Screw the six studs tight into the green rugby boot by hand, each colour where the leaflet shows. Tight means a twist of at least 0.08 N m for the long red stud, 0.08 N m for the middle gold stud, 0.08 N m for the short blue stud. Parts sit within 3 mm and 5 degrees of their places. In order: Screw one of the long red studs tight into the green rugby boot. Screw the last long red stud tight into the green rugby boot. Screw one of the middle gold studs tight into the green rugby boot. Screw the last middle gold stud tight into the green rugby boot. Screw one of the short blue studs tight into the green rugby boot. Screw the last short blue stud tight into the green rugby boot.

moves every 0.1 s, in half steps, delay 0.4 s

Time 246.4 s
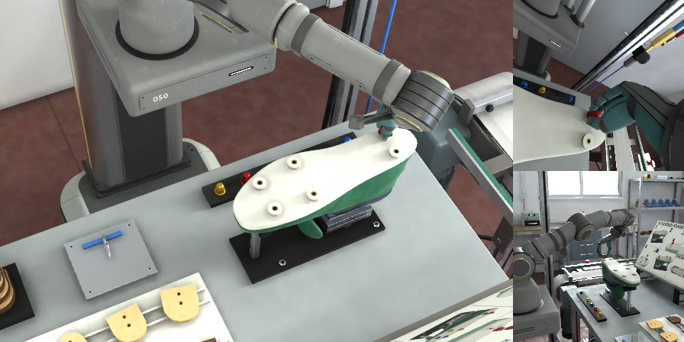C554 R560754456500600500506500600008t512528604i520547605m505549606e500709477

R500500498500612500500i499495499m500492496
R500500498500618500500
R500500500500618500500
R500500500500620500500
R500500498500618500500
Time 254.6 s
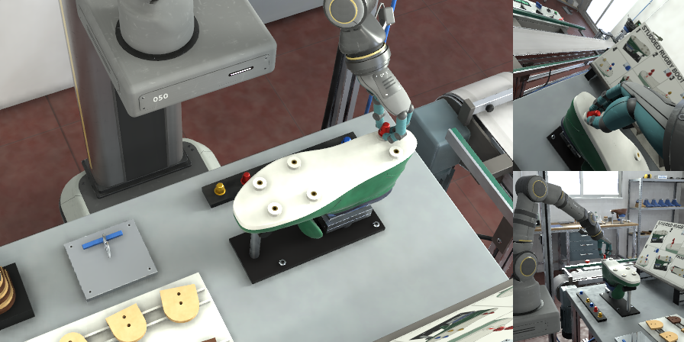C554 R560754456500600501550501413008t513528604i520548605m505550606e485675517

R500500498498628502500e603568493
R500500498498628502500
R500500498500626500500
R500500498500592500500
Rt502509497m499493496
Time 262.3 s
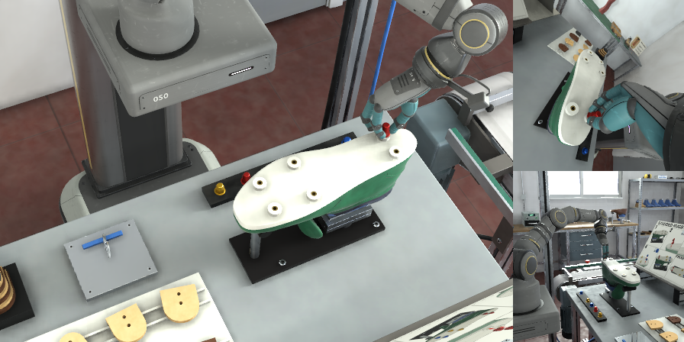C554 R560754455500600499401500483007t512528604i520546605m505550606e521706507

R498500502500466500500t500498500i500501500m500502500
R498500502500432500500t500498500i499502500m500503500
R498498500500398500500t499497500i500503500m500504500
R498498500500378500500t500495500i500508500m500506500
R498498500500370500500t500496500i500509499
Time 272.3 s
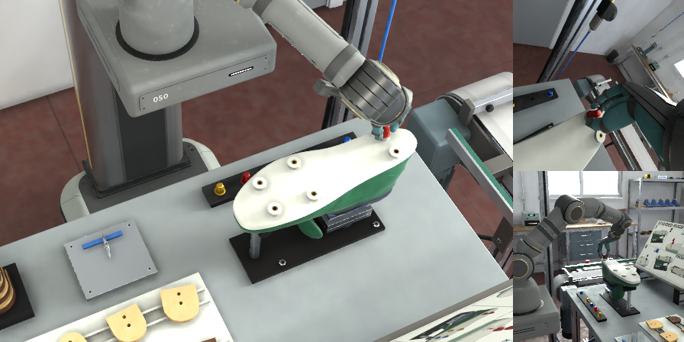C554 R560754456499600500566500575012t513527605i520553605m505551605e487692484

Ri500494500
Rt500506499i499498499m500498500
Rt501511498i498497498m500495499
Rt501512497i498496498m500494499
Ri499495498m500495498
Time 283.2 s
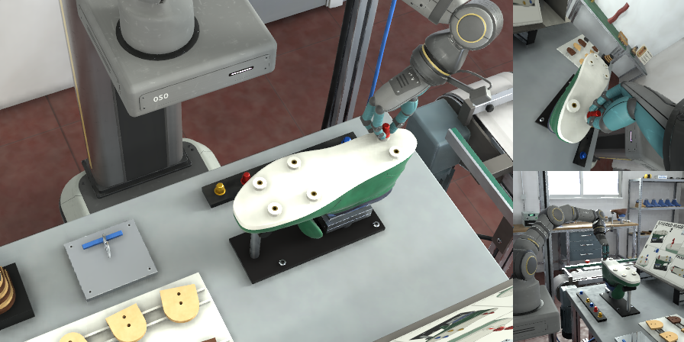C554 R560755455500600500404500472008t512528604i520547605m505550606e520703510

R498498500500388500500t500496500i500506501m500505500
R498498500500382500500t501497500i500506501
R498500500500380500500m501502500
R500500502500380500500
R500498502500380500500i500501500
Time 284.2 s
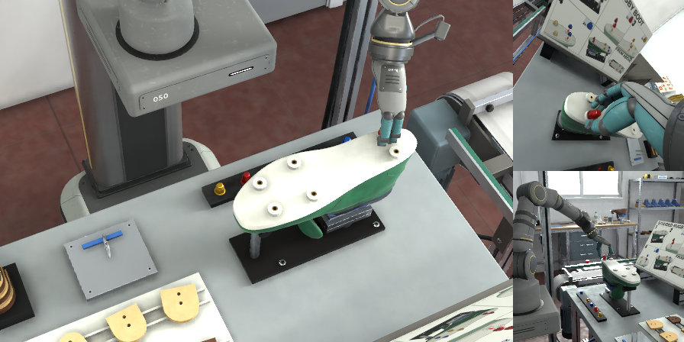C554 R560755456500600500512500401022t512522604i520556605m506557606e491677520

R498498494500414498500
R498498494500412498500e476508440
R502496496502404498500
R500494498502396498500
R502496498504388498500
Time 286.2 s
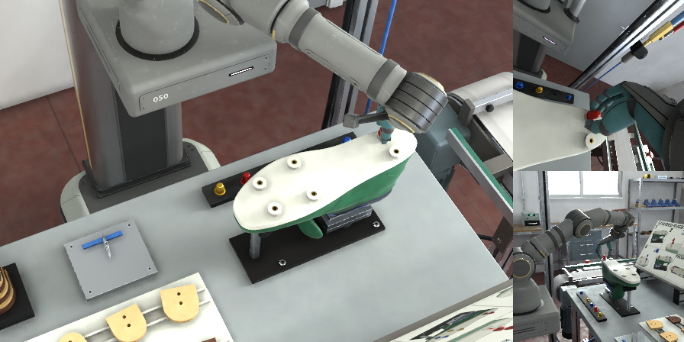C554 R560755456500600500513500599022t512522604i520556605m506557606e499706478

Ri500494500
Rt500505500i500494500m500494500
Rt500504500i500494500m500494500
Rt500499500i500494500m500498499
Rt500502500i500498500m500497499
Rt501510497i499496498m499494497
Rt502517494i498494496m499492496
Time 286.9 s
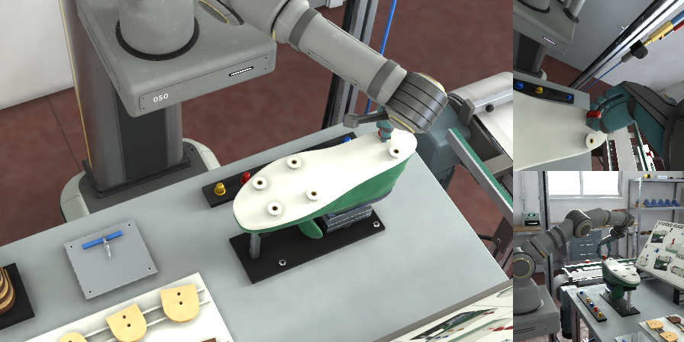C554 R560755456500600500513500599011t513526605i520550606m506551606e499706478

Ri498494497
R498498500500504500500t501515495i498494498m500491496
R500498500500536500500
R500498500500578500500
R500498500500608500500i499494498
R500498500500618500500t501515495
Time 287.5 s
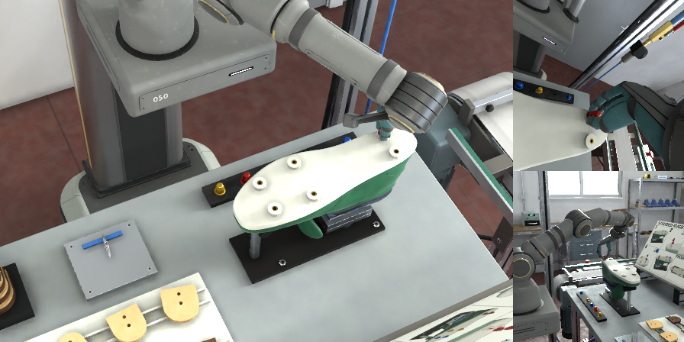C554 R560755456500600500513500599007t513528604i520547605m505550606e499706478

R500498500500620500500t501518493i499493497m499490495
R500498500500620500500t502520493i498493497m499489495
R500500500500620500500t502521492i498492497
R500500500500618500500i498493497
R498500500498614500500
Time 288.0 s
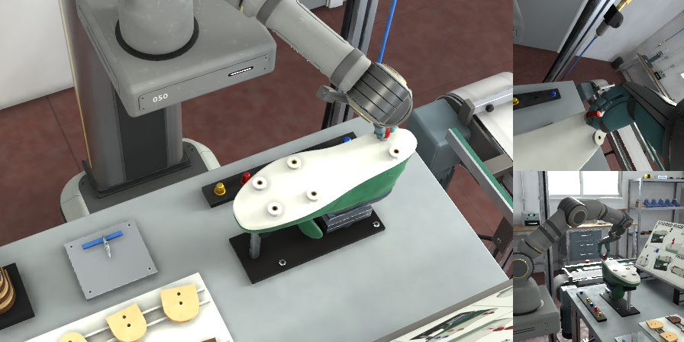C554 R560755456500600500572500569007t513528604i520546605m506549606e484688486

R498500500500606500500
R498500500500598500500
R500502500500590500500
R500502500500586500500e529494552
R500502500502588502500t505519492m498487494
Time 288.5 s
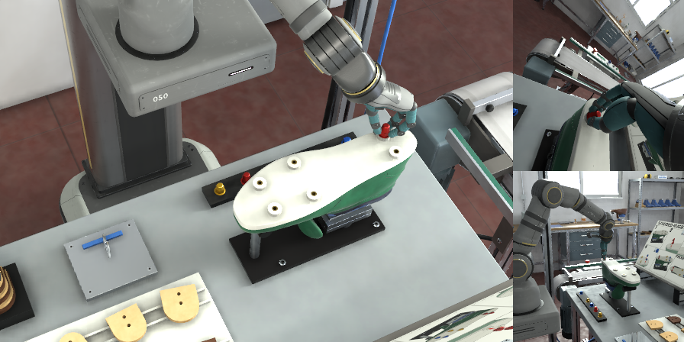C554 R560754456500600500598500482007t511528604i520545605m506550606e479676506

R500500500502596502500
R500500498498594502500t504516494i499494498m499489495
R500500498496576502500
R500500498498558502500
R500500498500548502500t503518493i498493497m499488495
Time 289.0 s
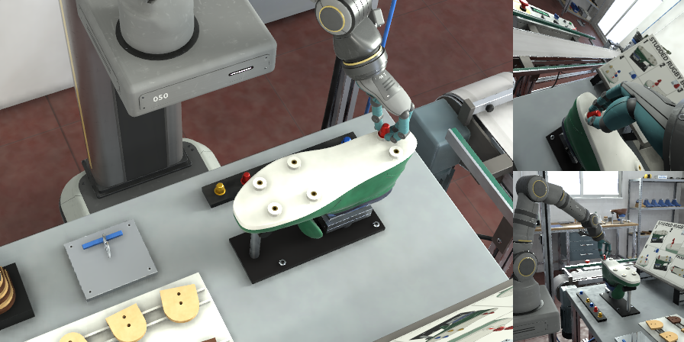C554 R560754456500600501562501421006t512529604i520546605m505551606e485675517

R500500498500546502500e536516508
R500500498500544502500
R500500498500544500500t505519492m499487494
R500500498500544500500
R498500498500546500500
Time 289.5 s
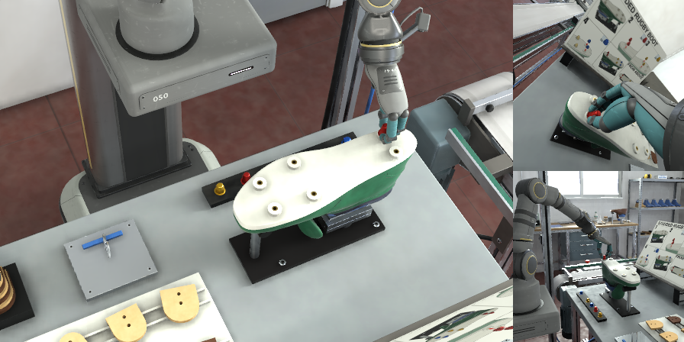C554 R561754456500600500512500401006t512529604i520546605m506550606e493678519

R498500498500546500500
R498500498500546500500
R498500498502544500500
R498500498502544500500
R498500498502546500500t509520492
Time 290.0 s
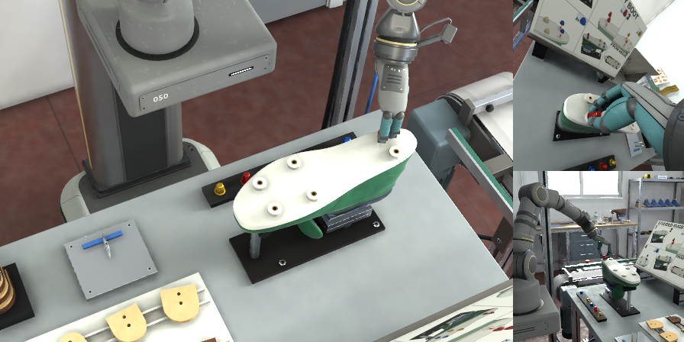C554 R561754455500600499477500403006t510529604i519545605m506550606e501682519

R498500498500546500500
R498500498500546500500
R498500498500538500500
R498500498502524500500
Rt512520492i499497499m499485493
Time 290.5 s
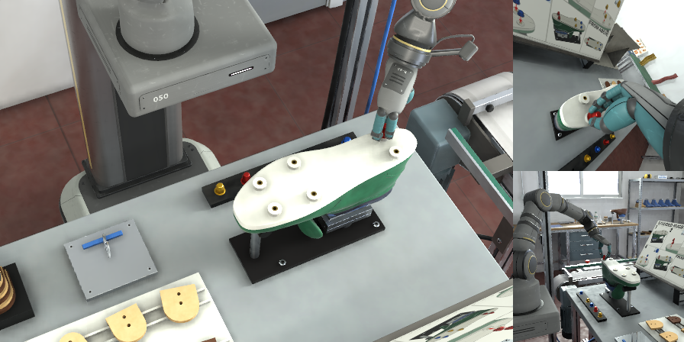C554 R561754455500600500444500417006t509529604i519544604m506551606e509688517

hold
R496500498500502498500
R498500498
Rt513521492
hold
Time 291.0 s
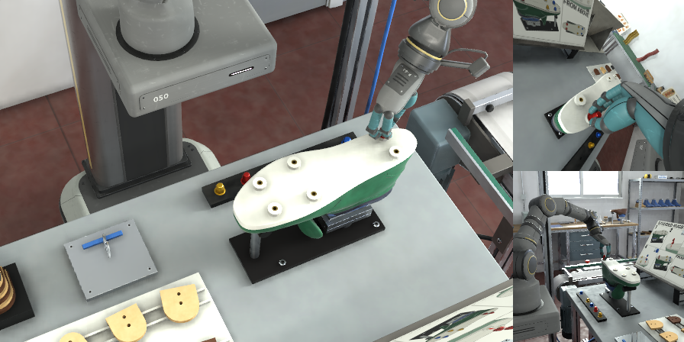C554 R561754455499600500428499431006t508529604i519543604m506551606e513692516

R498502500t509513496i499498499m498491496
R496502502500498498500t501502500i500499500m500498500
R496502504500492500500t500499500i500501500m500501500
R496500504502480500500t500499500i500502500m501502500
R496502502502458500500t501498500i500503500m500502500
R494500502502422500500t501497500i500503500m500502500
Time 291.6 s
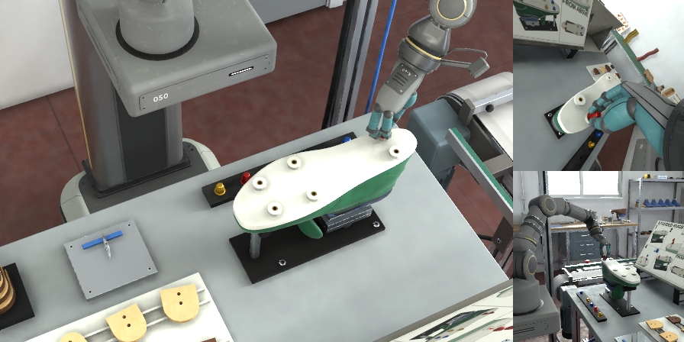C554 R561754455500600499428499431006t508528604i520544604m506551606e512691516

R494500502500390500500t502493500i501511501m500507499
R496500502500374500500t503494500i501514501m499505499
R498500502500370500500t503497500i500513500m499503499
R500500502502368500500t503499501i499505501m499500500
R498500500502374500500i499500501
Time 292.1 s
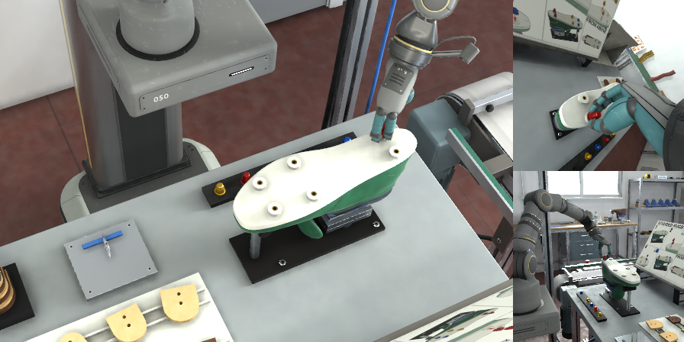C554 R560755455500600500464500407015t508524604i520549604m507556606e503683519

R496496498500388498500
R498496496500402498500t501500500i500498500e454492465
R498490496498422496500m500499500
R500478494498452496500
R500462498
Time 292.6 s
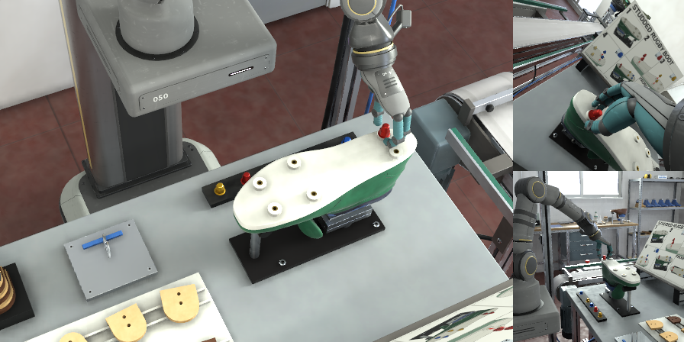C554 R560755456499600501559502419025t512521605i520559606m506558606e485675517

R500446500
R498440500
R498446498
R500460498
R500478498
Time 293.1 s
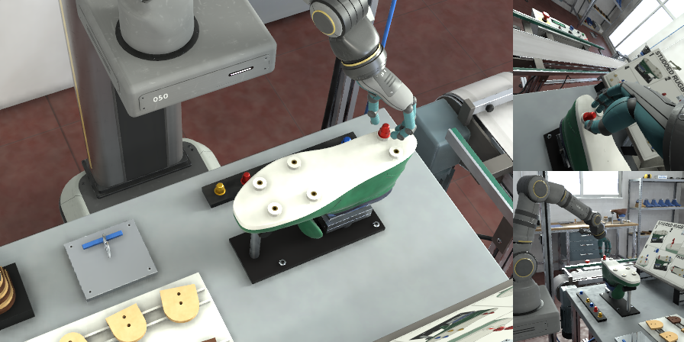C554 R560749456500600499583500445024t513521605i520558606m506557606e480674514

hold
hold
hold
R496498498
R488498497502498502500
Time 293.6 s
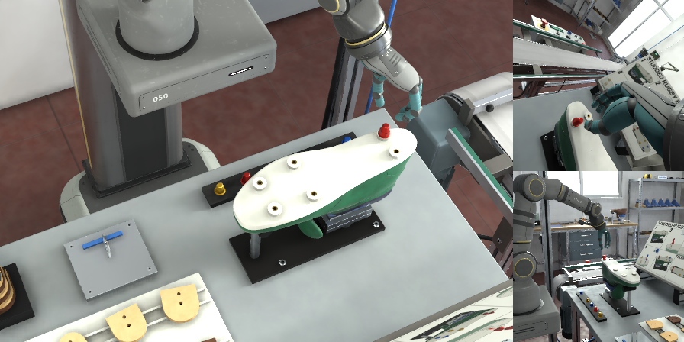C554 R560741456500600500583500444024t513521605i520558606m506557606e478674516

R476496496504494504500
R462494497504490504500
R450492499506488504500
R440490502506484504500
R435488506506480504500
R435490510504476504500
R439490512504472502500e488496531
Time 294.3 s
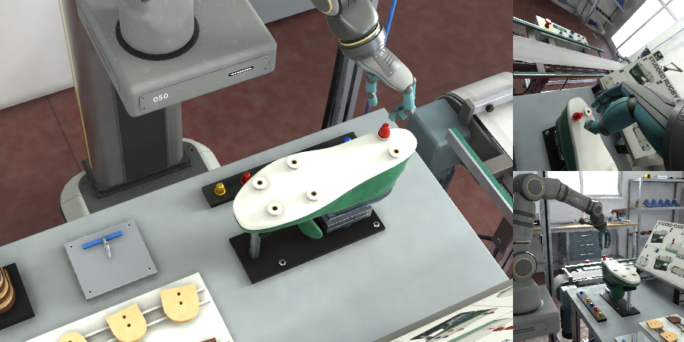C554 R556740456498600501585502448024t513521605i520558606m506557606e475673517

R443492514502470500500e500498536
R447496514500470498500e509500541
R449500515498468496500e517502539
R461504511498472496500e520502529
R472504506498476494500e521502519
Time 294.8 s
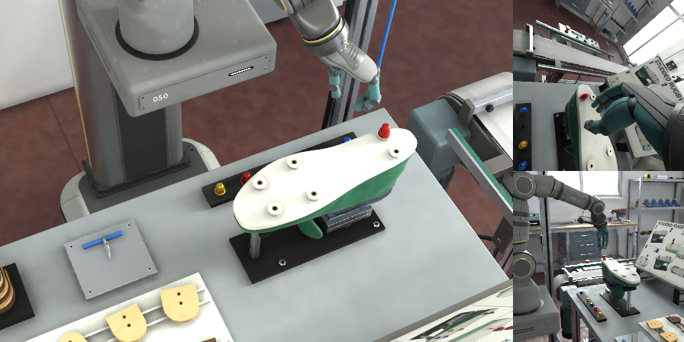C554 R542738458495600504593506463024t513521605i520558606m506557606e471672523

R480506503498482494500e519502513
R484506501498486496500e517504511
R490504499498492498500
hold
hold
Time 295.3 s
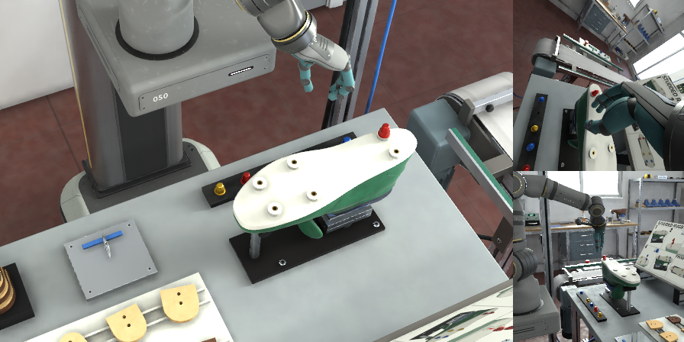C554 R533738461498600501599502484024t513521605i520558606m506557606e475672530

hold
R478502501500494500500
R454504501500486500500
R426510501500482500500
R410520502500482500500
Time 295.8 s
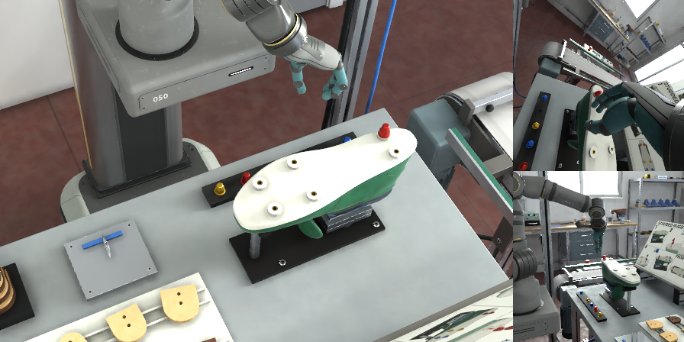C554 R532739461500600500599500489024t513521605i520558606m506557606e477673531

R410550502500482500500
R422580503502480500500
R446608500502480500500
R468622500500482502500
R486630499500482502500
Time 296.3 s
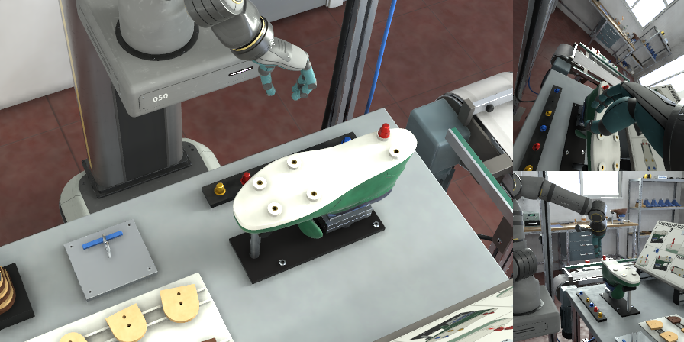C554 R516743462500600499600500501024t513521605i520558606m506557606e476673532

R496628500500482502500
R500618500500482500500e444530384
R500602500498482500500
R500580500498488500500
R500560500
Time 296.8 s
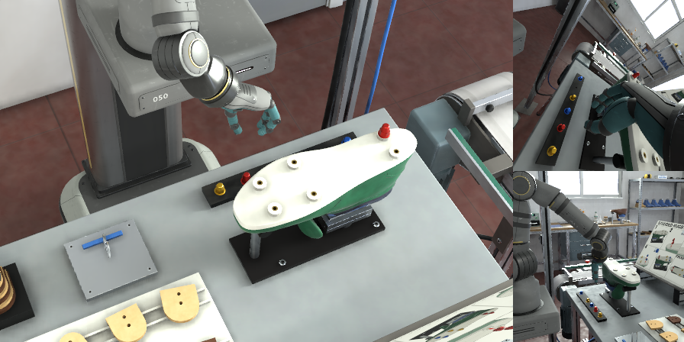C554 R508771462500600501599500517024t513521605i520558606m506557606e466674511

R500534500
hold
hold
hold
R500516498
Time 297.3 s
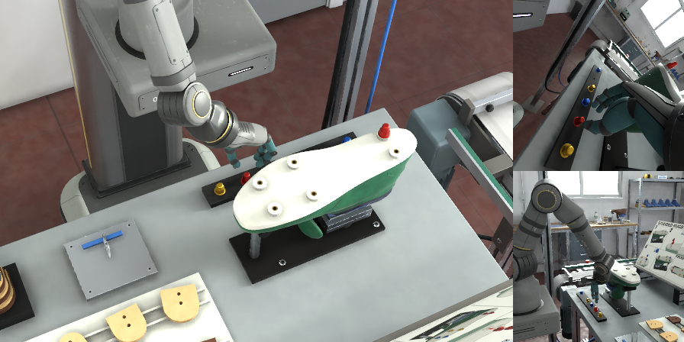C554 R509789463500600500597500525024t513521605i520558606m506557606e458681494

R500534498
R500544498
R500542500
R498532500
R498524500
hold
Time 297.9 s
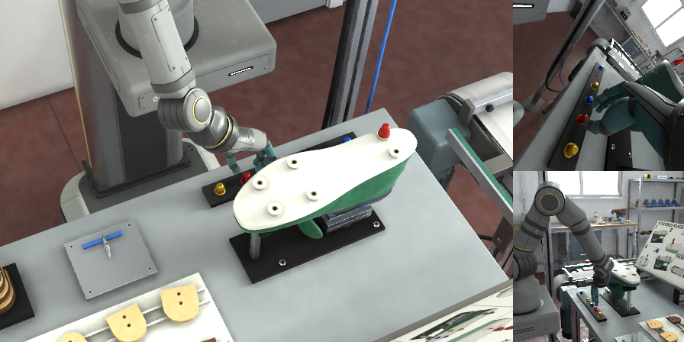C554 R509793463500600500597500525024t513521605i520558606m506557606e456684489

hold
hold
Rt500503500i500496500m500496500
Rt500506500i500494500m500494500
Ri500494500m500494500
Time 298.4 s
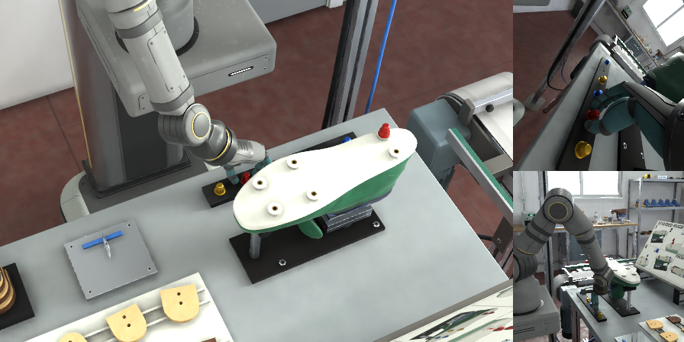C554 R508799463500600500597500525024t513521605i520558606m506557606e455687485

Rt500505500i500494500m500494500
Rt500505500i500494500m500494500
Rt500505500i500494500m500496500
Rt500500499i500493499m500499499
Rt500505498i500497499m499496498
Rt501510497i499497498m499494497
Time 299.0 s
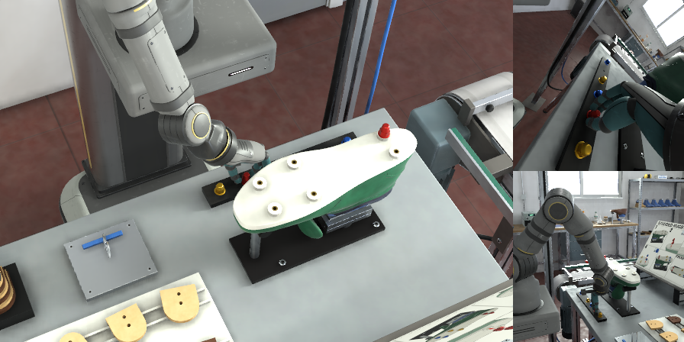C554 R508799463500600500597500525011t513526605i520550606m506551606e455687486

Rt501511497
hold
R500492498i499497499
R500480498i499496499m500493497
R500458498500492500500
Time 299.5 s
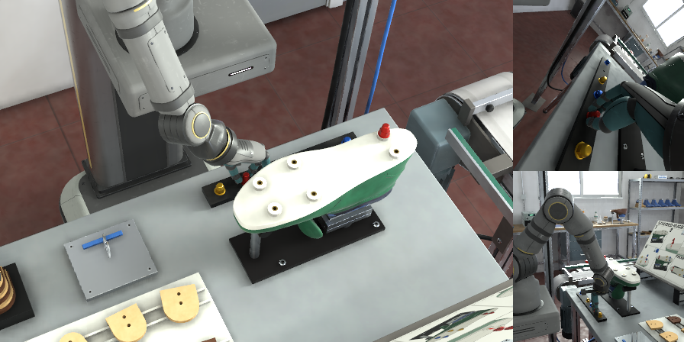C554 R508799463500600500597500525008t513527605i520547605m505550606e455687486

R500438500500482500500
R500414500500476500500
R500394500500474500500m499492497
R500382498502474500500t501511497
R500376498502474500500i499496498m499492496
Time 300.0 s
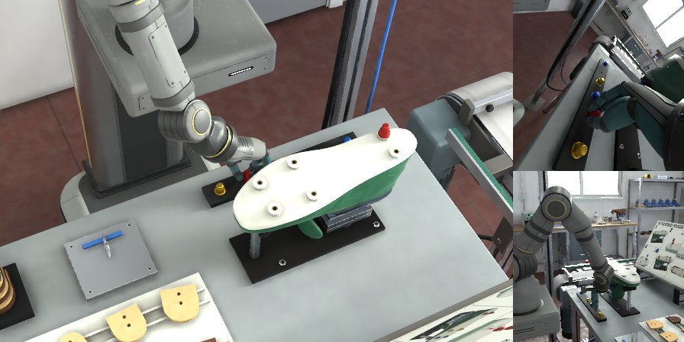C554 R508794462500600500596500527007t513528604i520546605m506550606e457683490

R500374498502474500500t500512496
R500374498502476500500
R514376497502474500500i499497499
R533386490502474500500
R565418482502474500500
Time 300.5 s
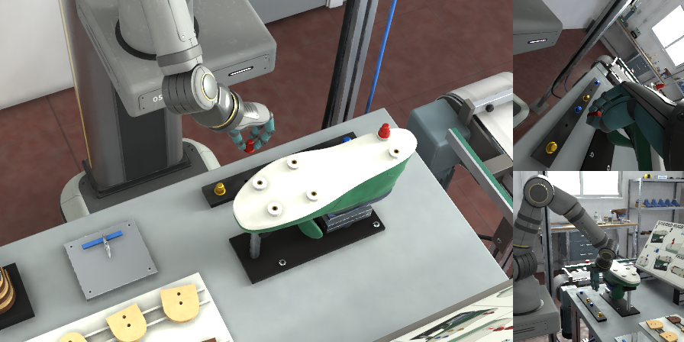C554 R509769462500600500589500546006t513528604i520546605m505549606e464675507

R594454472502476500500
R616484468500474500500
R623496464500474498500
R625500466500476498500
R625500466500476498500
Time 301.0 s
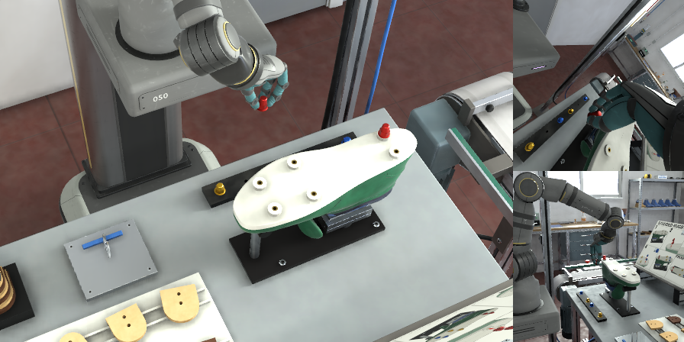C554 R516745461500600500578500563006t513529604i520546605m505550606e466675506

R627500466498476498500
R623502466498476498500
R608508469500476498500
R588518476500476498500
R553528486498476498500
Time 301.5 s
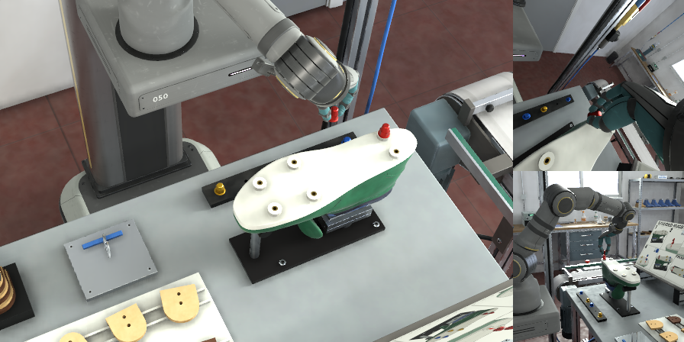C554 R544743453499600501563500578006t513529604i520546605m505550606e477689483

R524534494498476500500t499510497m500491496
R504524498
R500512500500492500500
hold
hold
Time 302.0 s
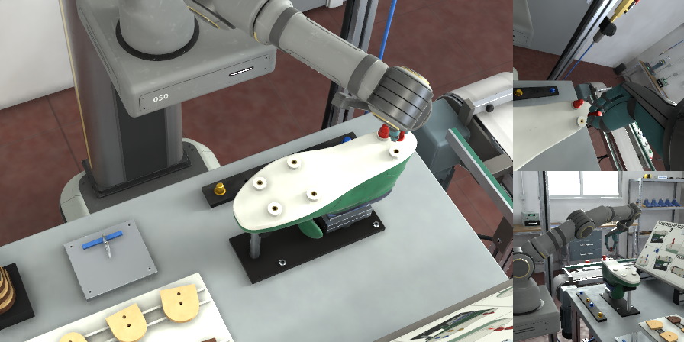C554 R564747447500600500547500588006t513529604i520546605m505550606e499711476

hold
R496508502
R494518504
R494522504
R496516502
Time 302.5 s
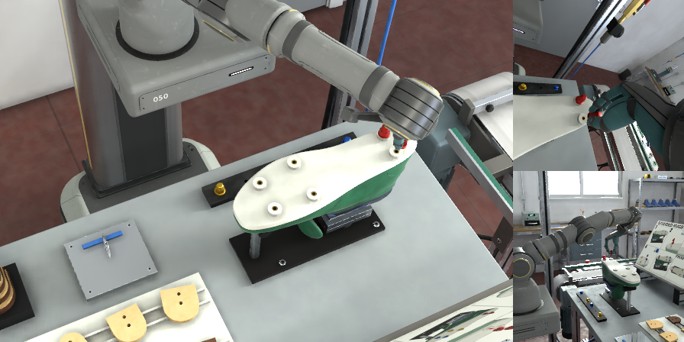C554 R564749447500600500542500591006t512528604i519546605m506550606e501712476

R498512500t501511496m499490495
R498510498
hold
R498506498
Rt501511497i500498499m498491496
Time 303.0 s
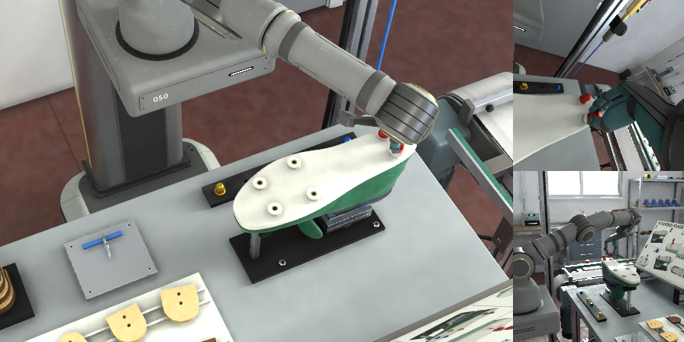C554 R564753448500600500542500591006t512528604i519546605m506550606e498711475

hold
hold
R500504496498544500500t501514496m500490496
R502502496498588500500t501515495i499497499
R502502496500620500500
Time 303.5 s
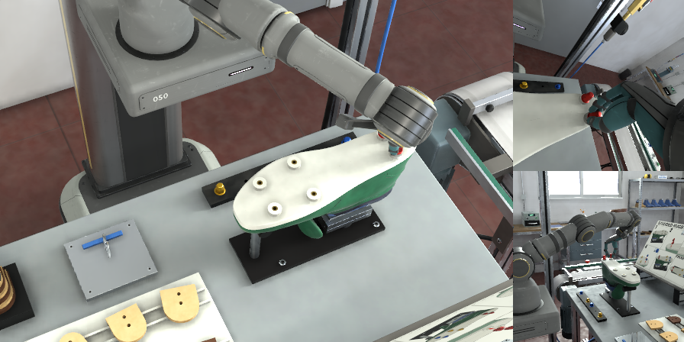C554 R564754448500600500542500591007t512528604i520545605m505550606e498711475

R502502498500628500500t499514495
R500502498500630500500
R500502498500630500500
R498502496500626500500
R498504496500620500500
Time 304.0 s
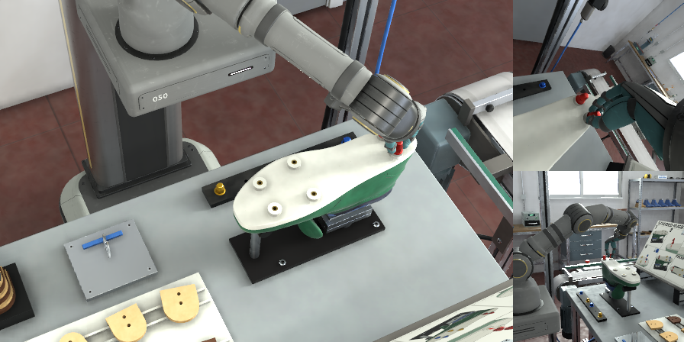C554 R564754448500600500582500557007t514528605i520546605m506550606e483693481

R498504498500612500500
R498502498502606500500
R498502498502602500500
R498502498500604500500
R498502498498610502500
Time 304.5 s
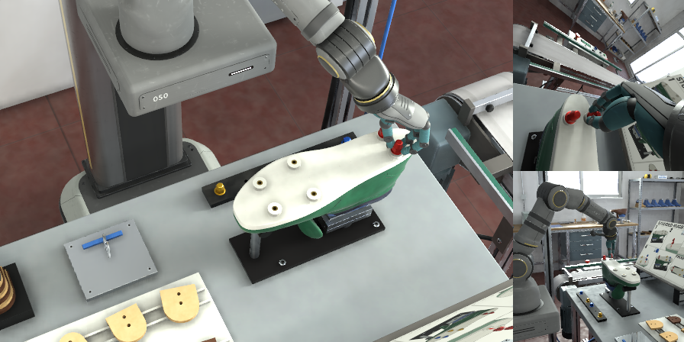C554 R565754448500600500592500461007t513528604i520545605m506550606e483678503

R498502498498618502500
R498502496500624502500
R498502496500628502500
R498502498500630502500
R498502498500630502500i500498499
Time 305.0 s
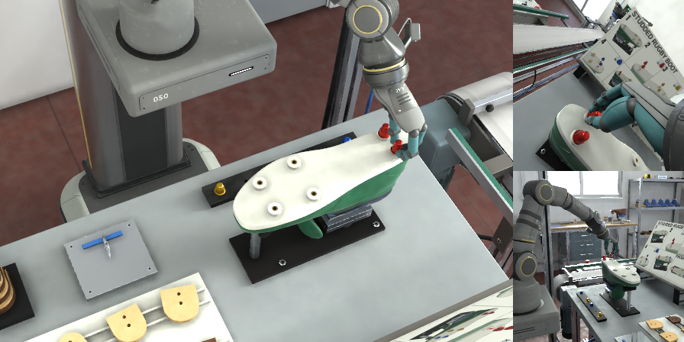C554 R565754447501600501533500405007t513528604i520545605m506550606e494679513

R498502498500626502500
R498502500500592502500
R498502502
R498502502502514500500
hold
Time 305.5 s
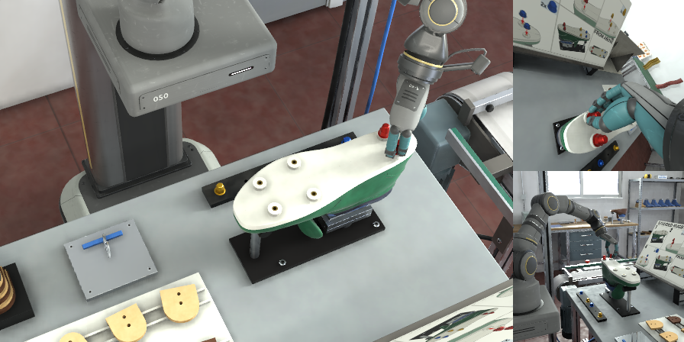C554 R565754447501600500437500423007t512528604i520545605m506550606e515696509

hold
Rt501512496i500499500m499490496
R498502504500496500500t500505499m499496498
R498502504500482500500t500499500i500501500m500501500
R498502504502464500500t500499500
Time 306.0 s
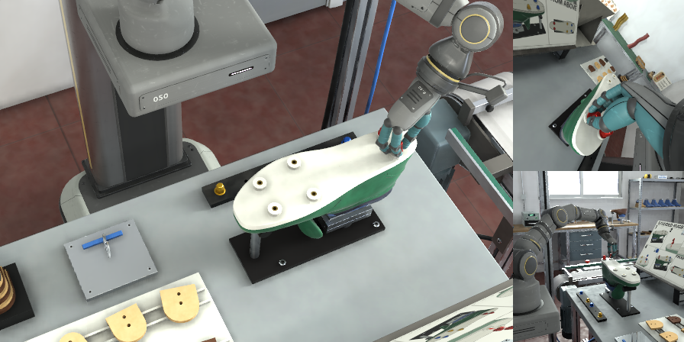C554 R564754447500600500416500446007t512528604i520545604m506550606e519703505

R498500502502434500500t500498500i500502500m500502501
R498500502502404500500t499498500i500502500m500503501
R500500502500386500500t499496500i500505500m500507501
R500500502500380500500t500495499i500509500m500507499
R500498502500378500500i500510500m500504499
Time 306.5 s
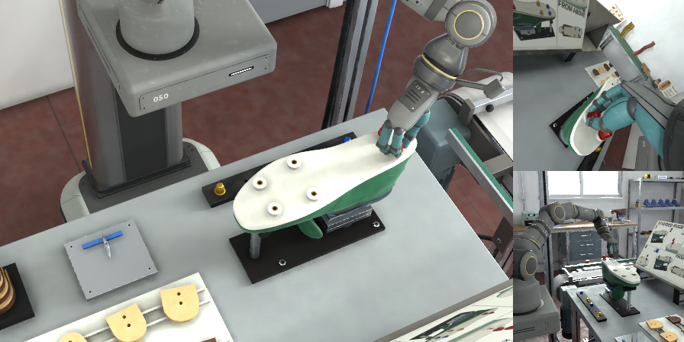C554 R564754447500600500429500430010t513526605i520547605m506550605e515696509

R498498500500378500500t500499500i500506501
R498498500500382500500i500502501
R498498500500386500500
R498498498500394500500t500501500m499499500
R496498496500400498500
